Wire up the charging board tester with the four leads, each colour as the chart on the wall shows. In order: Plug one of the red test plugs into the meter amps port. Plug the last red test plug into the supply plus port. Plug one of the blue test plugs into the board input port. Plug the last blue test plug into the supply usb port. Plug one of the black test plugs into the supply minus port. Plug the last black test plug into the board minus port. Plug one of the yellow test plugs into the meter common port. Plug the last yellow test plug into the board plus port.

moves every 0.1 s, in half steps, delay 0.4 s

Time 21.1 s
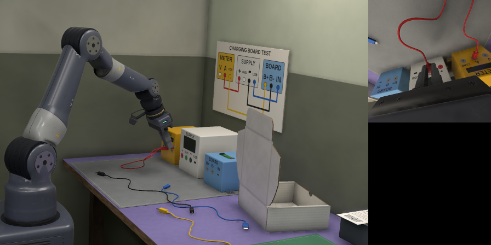C511 R491625738537591520453500589011e424533665

R519520511
R519506509
R515500506
R514498504
R515498506500500498500
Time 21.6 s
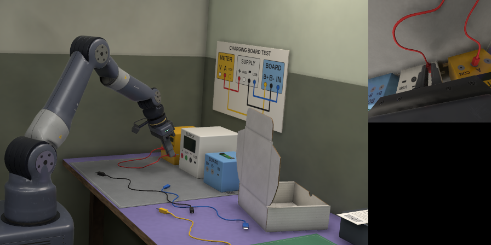C511 R494635746537591520453500589011e429540675

R521498507503500496500
R523498509
R523496509503500496500
hold
hold
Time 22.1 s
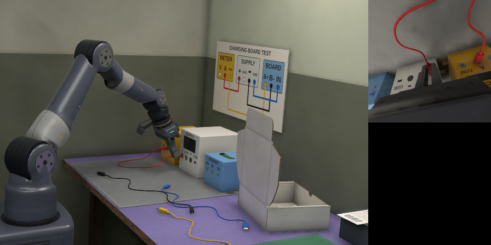C511 R498635749538590520453500588011e432542677

R517498507
hold
R508498501503500496500
R499498496502500498500
R497498495
